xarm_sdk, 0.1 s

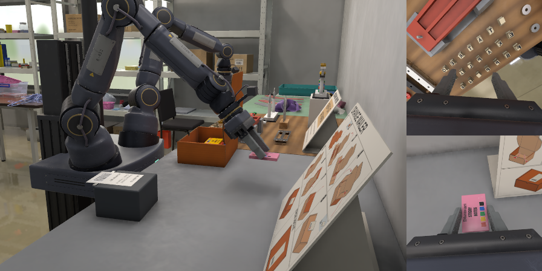R 592 -133 931, 67 -2 -74, -2 -100 0, 50. L 311 504 972, 0 0 -100, -71 -71 0, 70. Base. Camera 720 -1048 1195, -30 92 -24, 95 31 1
right.set_servo_cartesian([592.4, -132.8, 931.0, -180.0, -42.2, -1.3])
right.set_gripper_position(383)
left.set_servo_cartesian([311.2, 504.2, 971.9, -179.9, 0.1, -44.9])
left.set_gripper_position(542)
base.move(0.0, 0.0, 0.0)

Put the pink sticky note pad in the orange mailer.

right.set_servo_cartesian([538.2, -133.5, 935.5, -180.1, -42.1, -0.3])
right.set_gripper_position(307)
left.set_servo_cartesian([311.0, 504.4, 971.9, -179.8, 0.1, -45.0])
base.move(-0.1, 0.0, 0.0)
